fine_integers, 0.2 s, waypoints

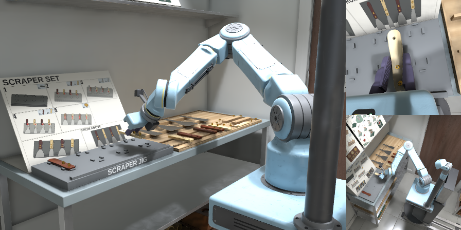R 566 86 85, 72 1 -69, 0 -100 0, 23. Base. Camera -248 843 363, 64 -74 -20, -76 -65 0
56578,8630,8478,-28829,-22,-12346,2335,0,0,0

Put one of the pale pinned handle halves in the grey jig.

57549,13572,8472,-28810,-36,-12452,0,3,1,0
